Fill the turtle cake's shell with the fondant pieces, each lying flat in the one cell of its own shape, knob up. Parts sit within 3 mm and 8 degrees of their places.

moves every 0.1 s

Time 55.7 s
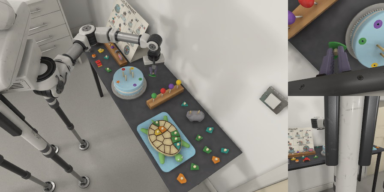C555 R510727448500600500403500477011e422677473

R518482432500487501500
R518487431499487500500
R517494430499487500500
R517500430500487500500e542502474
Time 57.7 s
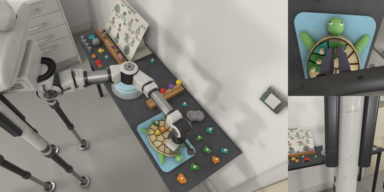C555 R535746343500600500433500426011e478684413

hold
R500505500
R500510500
R500511500
R500508500500499500510
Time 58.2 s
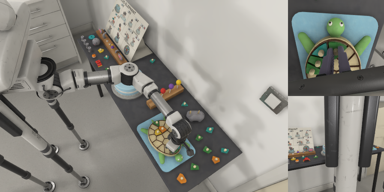C555 R535749343500600500433500426011e478686413

R500504500500499500509
hold
hold
hold
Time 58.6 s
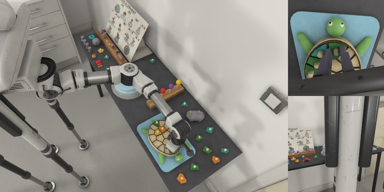C555 R535750343500600500433500425020e478686413

hold
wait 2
R500492500
R500484503500501500500
R498476517500504500500
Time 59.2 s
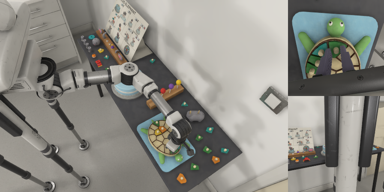C555 R535747344500600500433500426020e478685413

R495474534500507500509
R493473550501511501500
R491473560501514501500
R490476567501516501500
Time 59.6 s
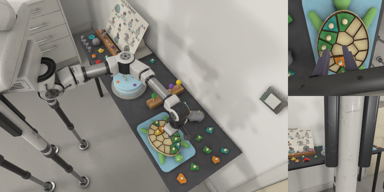C555 R533737361500600501423500436029e473679428

R490479570501518501500
R490482571502521501500e471493544
R490484570502523501500
R490487571502524501500
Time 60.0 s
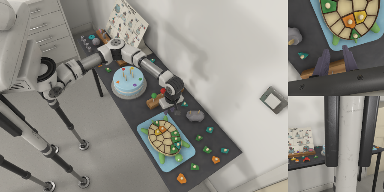C555 R528729390499600503408501460029e461675447

R490489571502525501500
R490491572502526501500
R490493572502526500500
R490497573502526500500
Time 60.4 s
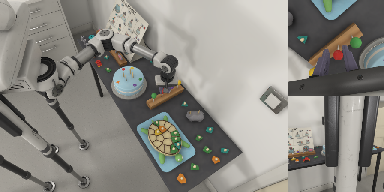C555 R524725419500600505400500494029e446673460

R490502572502527500500
R490508571502527500500
R490514570501526500500e467510518
R490519570501525499500
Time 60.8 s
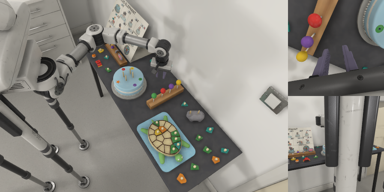C555 R520728448502600507405500531029e432674469

R490523569502525499500
R491525568502524499500
R491526567502522499500
R491528567502520499500
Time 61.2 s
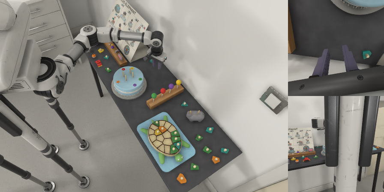C555 R516737475505600507420500560029e423679473

R491528566502518498500
R492528562501515498500
R492525556501512499500
R494520542501509499500
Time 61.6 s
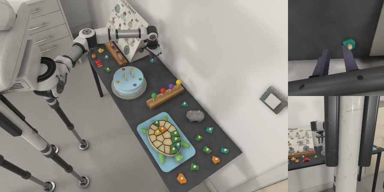C555 R512749500508599506435501576029e420684474

R497513528502506499500
R499507514
R500502505
R500500500500500500500
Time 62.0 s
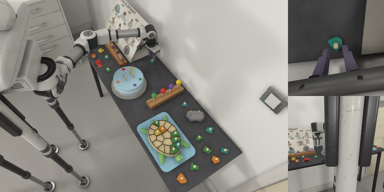C555 R511752508509599507439500579029e421686473

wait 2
R501508500
R501516501500500500492
R500518500
R500512500
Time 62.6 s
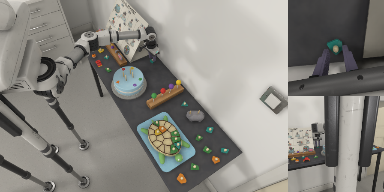C555 R511757508509599507439500579029e421688473

hold
hold
hold
R500500500500500500479
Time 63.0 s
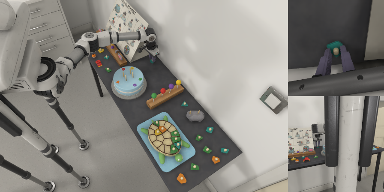C555 R511758508509599507439500579021e422689473

hold
hold
hold
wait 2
R500495500
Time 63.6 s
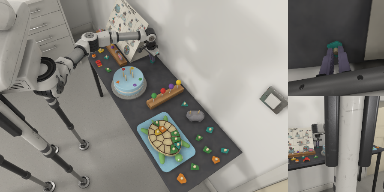C555 R511758508509599507439500579011e421689473

R500489499500498500500
R500483492500490500500e495496502
R500480482500479500500e493493503
R500477471500468500500e493491503
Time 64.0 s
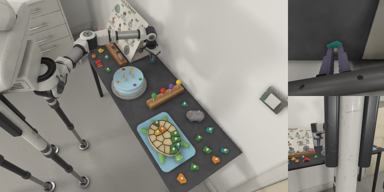C555 R511751503508599509425500566011e420687473

R499474464500461501500e496487502
R499473457499457501500e501486501
R499473451499455501500
R499472445499454500500
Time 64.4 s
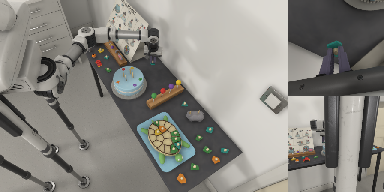C555 R510740486502599512401500512011e419681474

R499472440499453500500
R498473437499453501500
R499474434499453501500
R499476432499453501500
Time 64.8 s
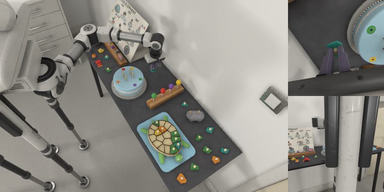C555 R510730460494599511414501449011e424676472

R499478431499453501500e522481490
R499482430499454501500
R499485429499454501500
R499489427499453500500
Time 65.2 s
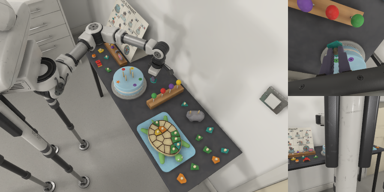C555 R510723432489599505462500408011e434670468

R499493428499453500500
R499499428499453500500
R499505429499453501500
R498513430500453501500
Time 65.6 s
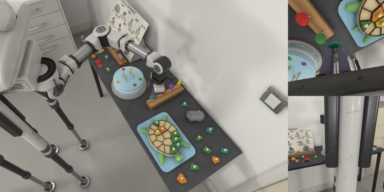C555 R509723403488599497526500403011e444669462

R499519433500453501500e526508480
R499525436500453500500e525513480
R499528440499453500500
R499529445499453500500
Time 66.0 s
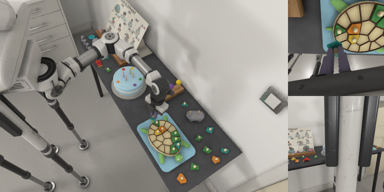C555 R509733378493599491579500439011e455673453

R499530451500454500500
R499528458500458500500
R500524466500463500500
R500518476499472500500
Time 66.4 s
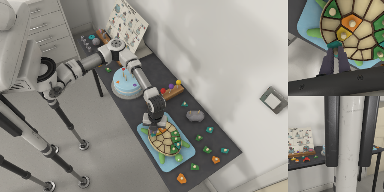C555 R509744362499599489599500490011e462677445

R500512485499481500500
R500506493500490500500
hold
hold
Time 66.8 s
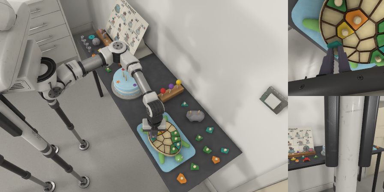C555 R509746359500599488600500502011e464678443

hold
hold
R499502502
R499505503
R499508503
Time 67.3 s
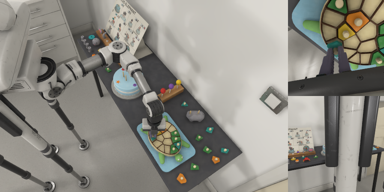C555 R509747360500599488600500502011e463679444

R500509501
R500507500
R500505499500501500510
R499504500500501500509
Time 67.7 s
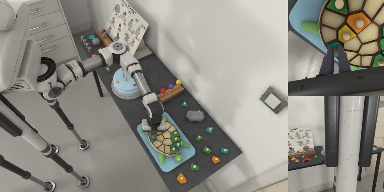C555 R509750360500599488600500502011e463680444

hold
R500501501
hold
hold
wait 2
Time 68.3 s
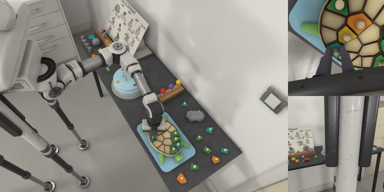C555 R509750360500599488600500501020e463680444

R500492500
R498484502e498494503
R491477512500505500500e490491513
R482476525501511500509e481489523
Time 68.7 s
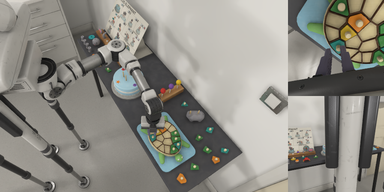C555 R507744363500599488600500497020e462678446

R473477539501517500500
R467479547501521500500
R462483554502526500500
R460485557502529499500
